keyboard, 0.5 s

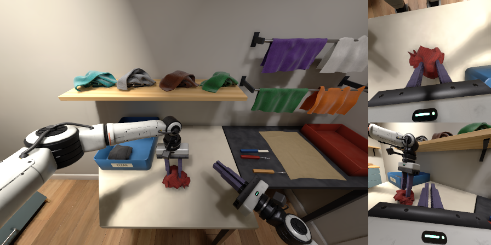R 136 444 287, -63 0 78, 77 7 63, 7. L -46 541 306, 0 99 -17, -100 0 0, 40. Base. Head 0 38. Camera 576, 0 61 79, 100 0 0

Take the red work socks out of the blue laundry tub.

L> r33 w2 i4 q8 j1
